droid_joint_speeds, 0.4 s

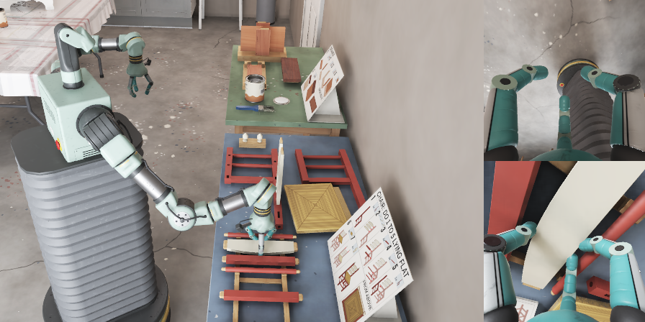R joints 27 29 13 75 73 -139 -23, 468 -502 29, 1 -1 -100, 55 84 0, 53, tips 0 -49 147, 15 23 142, -15 23 142. L joints 90 77 -86 110 -127 116 -35, 402 440 253, 0 0 -100, 86 -50 0, 53, tips 0 34 147, 30 -17 146, -30 -17 146. Torso joints 364. Base. Camera -293 -1542 1244, 45 70 -56, 85 -53 2

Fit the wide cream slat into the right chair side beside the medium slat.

[-0.01, 0.44, -0.56, 0.18, 0.63, 0.10, 0.45, 0.97, 0.000, 0.042, -0.019, -0.056, -0.028, -0.031, 0.056, -0.027, -0.031, 0.00, 0.00, 0.00, 0.00, 0.00, 0.00, 0.00, 0.63, 0.000, 0.000, 0.000, 0.000, 0.000, 0.000, 0.000, 0.000, 0.000, 0.001, 0.000, 0.000, 0.000]
